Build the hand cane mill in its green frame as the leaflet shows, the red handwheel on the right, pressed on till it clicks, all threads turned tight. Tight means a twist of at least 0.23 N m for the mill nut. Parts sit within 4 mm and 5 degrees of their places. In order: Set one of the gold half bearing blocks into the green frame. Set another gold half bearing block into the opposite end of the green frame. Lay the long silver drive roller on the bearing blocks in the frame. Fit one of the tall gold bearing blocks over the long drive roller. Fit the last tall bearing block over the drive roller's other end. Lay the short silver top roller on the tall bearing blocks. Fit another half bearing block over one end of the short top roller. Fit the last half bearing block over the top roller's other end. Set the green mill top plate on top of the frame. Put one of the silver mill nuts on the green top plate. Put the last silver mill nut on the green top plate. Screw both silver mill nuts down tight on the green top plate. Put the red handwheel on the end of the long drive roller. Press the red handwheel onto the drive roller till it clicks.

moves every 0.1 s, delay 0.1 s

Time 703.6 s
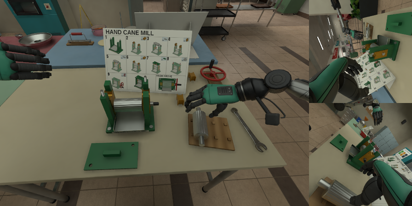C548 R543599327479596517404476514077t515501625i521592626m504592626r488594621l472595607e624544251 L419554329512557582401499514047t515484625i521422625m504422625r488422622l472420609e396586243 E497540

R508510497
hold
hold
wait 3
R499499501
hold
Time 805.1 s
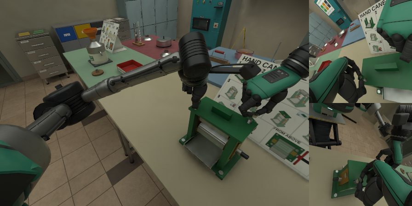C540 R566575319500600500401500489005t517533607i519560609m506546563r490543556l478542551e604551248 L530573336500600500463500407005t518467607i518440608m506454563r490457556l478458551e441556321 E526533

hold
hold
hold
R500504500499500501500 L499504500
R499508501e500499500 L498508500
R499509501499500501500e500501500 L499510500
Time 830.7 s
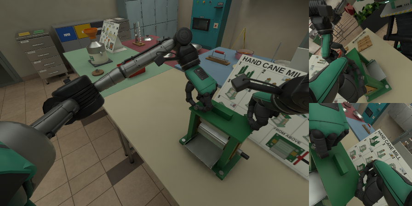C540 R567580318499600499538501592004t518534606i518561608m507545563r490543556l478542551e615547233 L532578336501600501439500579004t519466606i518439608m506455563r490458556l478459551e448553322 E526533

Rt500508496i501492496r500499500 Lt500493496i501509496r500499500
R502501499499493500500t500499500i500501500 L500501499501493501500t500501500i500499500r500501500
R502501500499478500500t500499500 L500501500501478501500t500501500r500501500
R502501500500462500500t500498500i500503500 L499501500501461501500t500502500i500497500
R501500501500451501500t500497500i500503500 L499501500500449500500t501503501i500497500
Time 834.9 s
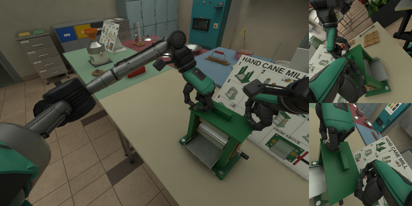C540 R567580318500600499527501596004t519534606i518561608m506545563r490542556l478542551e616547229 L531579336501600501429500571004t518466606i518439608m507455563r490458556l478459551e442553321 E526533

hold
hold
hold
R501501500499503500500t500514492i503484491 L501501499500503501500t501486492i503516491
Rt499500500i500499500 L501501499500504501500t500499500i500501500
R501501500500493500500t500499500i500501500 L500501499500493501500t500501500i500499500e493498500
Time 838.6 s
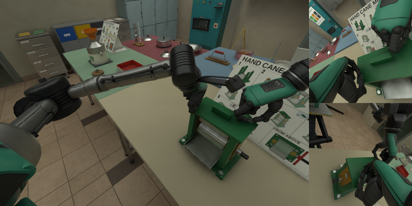C540 R566581319500600498402500521004t517534606i518561609m506544568r490540560l479540554e610550241 L530579336500600501439501421004t518466606i518439609m507456568r490460561l479460555e433551321 E526533

R502501499500553500500i507472479m500500497r500501497l500500498 L501501500500555500500i506528478m500500497r500499497l500500498
R502501499500553500500 L502501500500555500500
R502501498500553500500e510490478 L502501500500555500500m500500497l500500498
R501501498500553500500t504525482m500501498r499501499l500501499 L502501500500556500500
R501501498500553499500 L502501500500556500500m500499498r499499499l500499499
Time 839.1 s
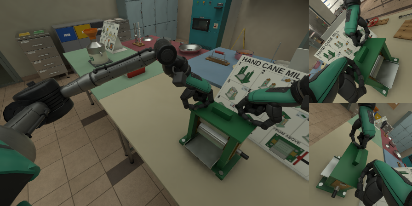C540 R567581318500600498457502590004t517534606i518562609m506544564r490541557l479540552e618548226 L531579336500600501400500502004t518466607i518439609m507456564r491459557l479460552e428552319 E526533

R501501498500553499500 L502501499500556500500
R501501498500553499500r500501499l500501499 L502501499500556500500e545496508
R501501499500543500500 L501501498500545500500
R502501499500523500500 L501501499500524500500
hold
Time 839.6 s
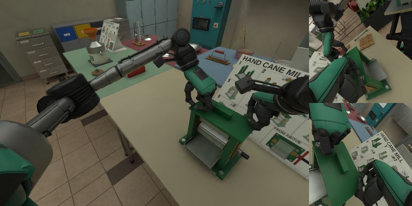C540 R567580318499600499536501593004t518534606i518561609m506545563r490542556l478542551e616546231 L531578336502600501437500577004t518466606i518439609m507455563r490458557l479459551e445551322 E526533

R502501500499501499500 L500501499500501501500
hold
hold
R502501499499503500500t502520487i505478485 L500501499501503501500t502480487i505523485r500499499
Rt501507496i502491496 Lt500492496i501509496
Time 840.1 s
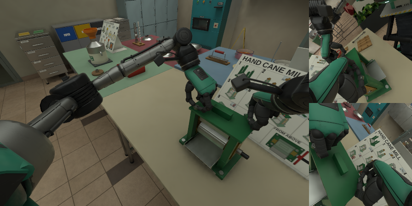C540 R567580318500600499538501592004t518534606i518561608m506545563r490542556l478542551e615546233 L531578336501600501439500579004t518466606i518439609m507455563r490458557l479459551e447551322 E526533

R502501500499493500500t500499500i500501500e502497495 L500501499500493501500t500501500i500499500r500501500
R501501500500478500500t500499500 L500501500500478500500t500501500r500501500
R501501500500462500500t500498500i499503500 L499501501500461500500t500502500i500497500
R501501500500451500500t499497501i499503500 L499501500500449500500t500503500i500497500
R501499501500445501500t499494500i499505499m500500502r500499502l500499501 L498499500500443500500t500505500i499494500m500500502r500500502l500501501
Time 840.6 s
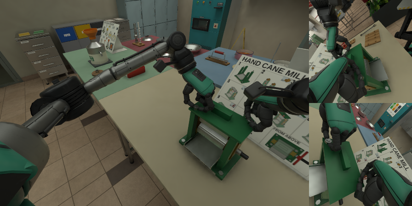C540 R567581318500600498507502600007t518532606i518564609m506545563r490542556l478542551e617546228 L531579336501600501416500555008t518469607i518437609m507455563r490458556l479459551e441552321 E526533

R500499502500443501500m500499506r500497503 L498499499500442500500t500505500i500495499m500501506r500501504l500501504
R500499502501443502500t500498500r500499506l500499504 L499500501500442500500i499495499m500502507l500501503e474490495
R500500503501443502500i500500499m500500506r500499504l501497505 L500500500500442500500t500501500i500500499m500501507r500501506l501501506
R499499502501444502500i500499500m500500506r500500503l501498506e487505529 L500499500500442499500t499499500m500500506
R498498502500444501500m500500505r500500502l501499504 L499499499500442499500r500500504
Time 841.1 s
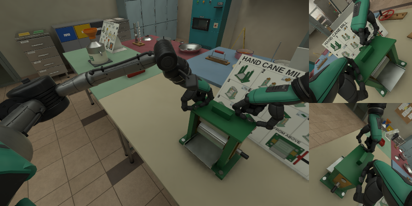C540 R567581318500600498422502563014t517527607i517568607m506544570r490540561l478539555e616548228 L530579336500600501408500460014t518474607i518432608m507457571r490460562l479460556e425550319 E526533

R497499501500444501500r500500502l500501503 L499498499501442500500r500500502l500500502
R497500500500447501500r500500502l500500502 L499500498501446501500r500500502
R498500500500465501500m500500501r500500502 L500499499501464501500
R499499500500485500500r500500502
Rr500500502 L499499500501497501500
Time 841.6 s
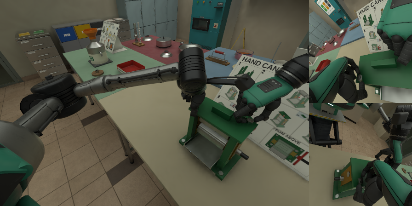C540 R566581319499600498401499489013t518528607i517567608m506544574r490540564l478539559e606549246 L530579336501600501465501406013t517473607i518433607m507456574r490460566l479461559e437550321 E526533

hold
L500499499500500500500
hold
Rt500505500i501495500 Lt500495500i500505501
hold
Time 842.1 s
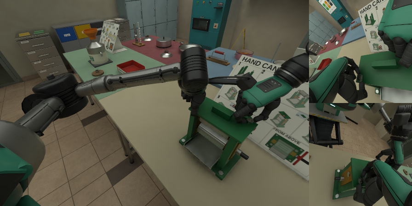C540 R566581319500600498401499489013t518528607i517567608m506543574r490540566l478539559e606549247 L530579336501600501466501406013t517473607i518433608m507456574r490460566l479461559e438550322 E526533

Ri501495500 Li500505500
Ri500495500 Li501506500
Rt500496499i500495500 L500500500i500501499
Rt500502498i500495498 Lt500499499
Rt501514492i503486491m500500497r500500498l501501498 Lt501492495i502511494m500500499r500500499l500500499
Rt503524486i505478483r500500497 Lt503482489i505520487m500500497r500500497l500500497
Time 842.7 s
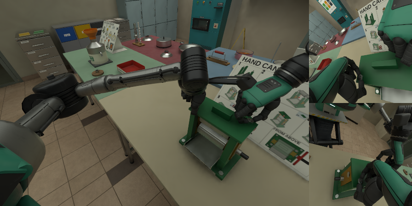C540 R566581319500600498401500489006t517531606i518560608m506543574r490540566l478539559e606549247 L530579336501600501466501406006t517468606i518438608m507456574r490460566l479461559e438550322 E526533

R501500500t504526484i506476481m500500497l501501497 Lt504475483i506527480l501500497
Rt504527483i507474480m500500497r500500497 Li506526481m500500497r500500497
R501500499500507500500t503527482i506473479m500500497r500500497l500500498 L500500499500507500500t504474483i507527480m500500497r500500497l501499498
R501501499500520500500m500500497l500500498e513500483 L500500500500520500500m500500497l500500498
R502501500500534500500m500500497r500500497l500500498 L501501500500535500500m500500497r500500497l500500498
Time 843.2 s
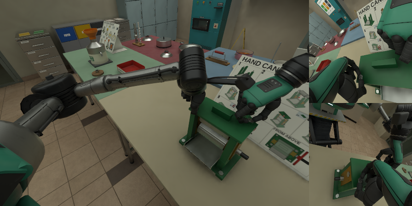C540 R566581319500600498400500495004t518533606i518561609m506544569r490540561l479540556e606549246 L530579336501600501460501408004t518466606i518439608m507456569r490460562l479460556e437550322 E526533

R502501499499545500500 L501501501500546500500i507528479m500500497r500500497l500500498
R502501499499551500500t504526481m500500497r500501497l500501498 L502501501500553500500e474498493
R502501499500554500500 L502501501500555500500m500500497r500499497l500499498
R502501498500554500500m500500497r500501498l500501498 L502501500500555500500
R502501498500554500500e510489477 L502501500500555499500
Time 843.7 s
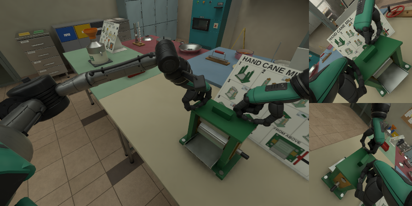C540 R567580319500600498427502568004t518534607i518561609m506544565r490541558l479541553e616548231 L531579336500600501406500467004t519466606i518439608m507456565r490459558l479460553e426549319 E526533

R502502498500553500500 L502501500500555499500t502475482m500499498r499499499l500499499
R502502498500553499500m500501499r499501499l500501499 L502501499500555499500
R501502498500554500500 L502501499500555500500
R501502498500554500500 L502501499500555500500r500498499
R501502498500543499500r500502499 L502501498501544500500
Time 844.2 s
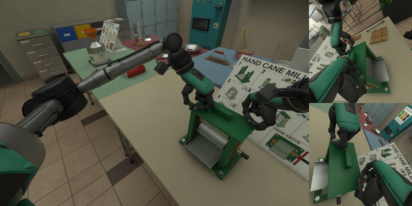C540 R567580318499600498510502600004t518534607i518561609m506545563r490542556l478542551e618545226 L531579336501600501418500557004t519466606i518439609m507455562r490458556l478458552e437552321 E526533

R501502499500523499500 L501501498501524500500
hold
hold
R502501499499501500500 L501501499500500501500
hold
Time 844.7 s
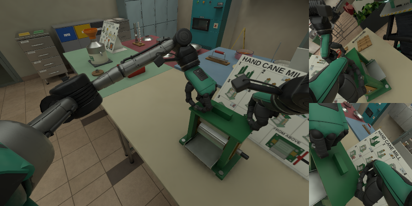C540 R567580318500600499538501593004t518534607i518561609m506545563r490543556l478542551e615545232 L531579336501600501439500579004t518466606i518439609m507455562r490457556l478458551e447551322 E526533

hold
R501502499500503500500t502521487i504478485 L501501499500502501500t501480488i505523485
Rt500508496i501491496 L501501499500503501500t500493496i501509496
R501502499500492500500t500499500i500501500e503497494 L500501499500493500500t500501500i500499500e491498500
R502502500499478500500t500498500 L500501500501478500500t500501500i500498500
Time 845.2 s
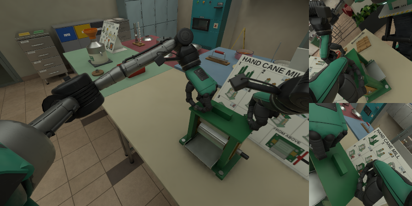C540 R567580318499600499541501591004t518533607i518561609m506545563r490543556l478542551e615545233 L532579336501600500441500581005t518467606i518440609m507455562r490457556l478458551e448551322 E526533

R501501500499462500500t500498500i500502500 L499501500501460501500t500502500i499497500
R500501500500450501500t500497500i500503500 L499500500500448501500t501503500i500497500
R500500501501444501500t499494500i499506500m500500502r500499501l500499501 L499500500500442500500t500505500i499495499m500500502r500501501l500501501
R500499501501443501500i499505499m500499506r500499502l500500503 L498499500500442499500t500505500m500501506r500501502l500502504
R500499502501443501500t499498500i499504499r500498506l500499504 L499501501500441499500t499503500m500502507r500502506l500501503
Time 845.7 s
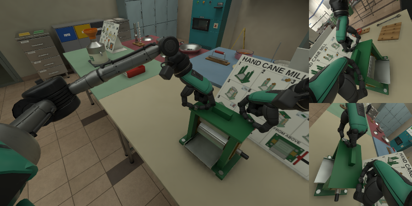C540 R567581318500600497469503595013t518528607i518566609m506545564r490543556l478541551e618545225 L531579336500600501402500518011t518471606i518435608m507455563r490457556l478459552e432551320 E526533

R500500503501443502500i500500499m500500506r500499504l501497504 L500500500500442499500i500499500m500501507r500501504l501502504e486491497
R499500502501443502500m500500506r500498506l501498505 L500500499501442500500t499499500i500501500m499500506r500503504l501502503
R498499501500443502500i500498500r500499505l500500503 L499499499501442500500t500499500r500501505l501501503
R497500500500443501500m500500503l500500503e477499543 L499499499501441500500
R497500500500447501500 L499498499501445500500m500500501l501500502
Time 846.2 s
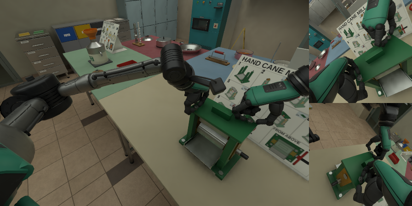C540 R567581319500600498404500528013t517527607i517566608m506544573r490540564l478540558e613549236 L530579336501600500432501427013t517473606i517433608m506457573r490460564l479462557e428549320 E526533

R498500500500465500500m500500501r500500501 L500498500501464500500l500500502
R499499500500485500500l501500501 L500498500501484501500r500500501
hold
hold
hold
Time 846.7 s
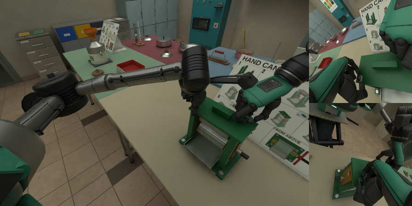C540 R566581319499600498401499487013t517527607i517567608m506543574r490540566l479539560e606548247 L530579336501600501468501405012t518472606i517433608m506457574r490460566l478461559e438549322 E526533

Rt500505500i501495500 Lt500495500i501505500
hold
Ri501495500 Li501505500
Ri500495500 Li500505500
Rt500501500i500500499 Lt500503500i500505500
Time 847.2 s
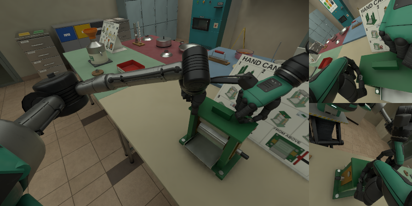C540 R566581319499600498401499487006t517532607i518562608m506543574r490540566l479539560e606548247 L530579336501600501468501405006t518468607i518438608m506457574r490460566l478461560e438549322 E526533

Rt501501498i501495497 Lt500498498i500505497r500500499
Rt502513492i503485491m500500497r500500498l500500498 Lt501486492i503515490m500500498r500500497l501499498
Rt503522486i505477485r500500497 Lt503476486i505522483m500500497
R501499500500507500500t503525484i506475482m500500497l501500497 L500500499500508500500t504475484i505524481m500500497r500500497l501499497e492496499
R501500500500520500500t503527483i506474481m500500497r500500497 L501500499500521500500t504473483i503526480m500500497r500500497l501500497
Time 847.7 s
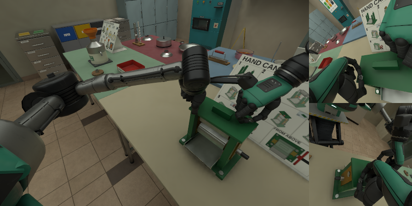C540 R566581319500600498401499487005t518532606i518560608m507544572r490540564l479539558e606548247 L530579336501600501467501405004t518467606i521440608m506457571r490460564l479460558e438549322 E526533

R502500499500535499500t503527482i506473480m500500497r500500497l501501497 L500500500500535500500m500500497r500500497
R502500499500546499500m500500497 L500501500500546500500i506527479m500500497r500500497l500500498
R502501499499551500500m500500497r500500497l500500498e522497460 L500501501500553500500t503474482m500500497r500500497l500500498
R503501499500554500500m500500497l500500498 L501501501500555500500
R502501498500554500500m500500497r500501497l500500498 L501501501500555500500m500500497r500499497l500499498
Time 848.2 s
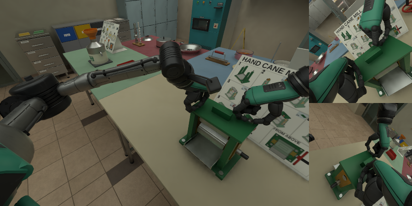C540 R567581319500600498415501552004t518534607i519561608m507544567r490540560l479540554e614548234 L531579336500600501414500449004t518467606i518439609m506457567r490460559l479460554e427548319 E526533

R502501498500554500500 L501501501500556499500
R502501498500554500500m500501498r500501498l500501498 L501501501500556499500
R501501498500554500500 L502501501500556499500m500499498r500499499l500499499
R501501498500554500500i506472479m500501498r499501499 L502501500500556500500
R501501498500554500500e493494522 L502501500500556500500e545498508
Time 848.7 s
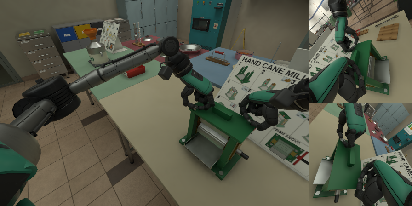C540 R567581318500600498490502600004t518534607i519561608m507545564r490541557l479541552e618545225 L531579336500600501408500540004t518466606i518439609m506456564r490459557l478459552e432551320 E526533

R501501498500544499500 L502501500500545500500m500499499r499499499l500499499
R501501499500524499500r500501499l500501499 L501501500500524500500
L501501500
hold
hold
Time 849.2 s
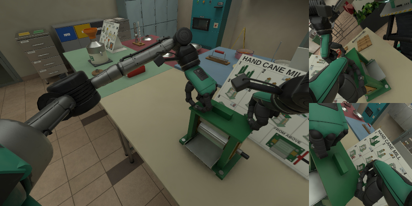C540 R567580318500600499539501592004t519534607i518561608m507545563r490542556l478542551e616542232 L531578336501600502438499579005t518466607i518439609m506455562r490458556l478458551e446550323 E526533

R502501500500503500500t501515492i503484491 L501501500499503500500t501485492i503516491
Rt500501500i500499500 L501501500499504500500t501500500i500501500
R502501500499493500500t500499500i500501500 L501501500500493500500t500501500i500499500
R501501500499478500500t500498500i500502500 L501501500500478500500t500502500i500498500
R501501500500461500500t500498500i500503500 L499501500500461500500t500502500i500497500
R500500501501449501500t500497500i500503500 L499500500500449500500t500503501i500497500e456498493
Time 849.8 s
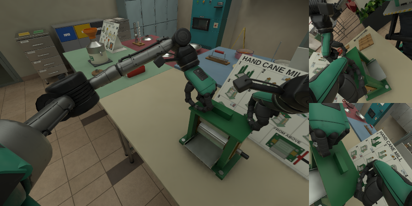C540 R567580318500600498530502595007t519532607i518562609m507545563r490542556l478542551e616543231 L531579336501600501431500572006t518468607i518438609m506455562r490458556l478458551e444550322 E526533

R500499501501444501500t499495499i500505499m500499504r500499504l500500502 L498499500500442500500t499506500i499495499m500501504r500500503l501502502
R499499501501443502500i499505499m500499506l500499504 L498499500500441499500t499506500m500502507r500501503l500501502
R500499502501444502500t498498500i499503499r500497504l501498506 L499501500500442499500t499503499m500502508r500502507l500501504
R500500503501444502500t499500500i499500500m500500506r500499505l500498503 L500500500500443499500t500499500m500500507l500501503
R499499503501444502500m500500506r500500504l500499502 L500499499500442500500i500501500m500499505l501503504
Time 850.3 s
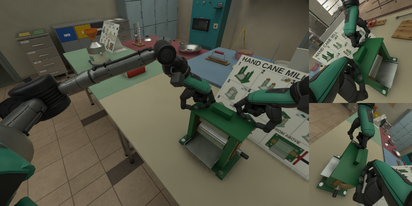C540 R567581318501600497443503582014t518527606i517568608m507544568r490541560l478541554e618546226 L531579336500600501401500487015t517475607i517433608m506457569r490459559l478459553e426549319 E526533

R498499502501444502500r500500504l500500502e482504538 L499499499500441500500i500501500r500500502l501502503
R497499501501444501500i500499500 L499499499500441500500m500500502r500500502l501501504
R497500500501446501500r500500502 L500499499501443500500r500500502e540497510
R497500500500462501500l500500501 L500498499501461500500r500500502
Rr500500501 L500498500501482501500
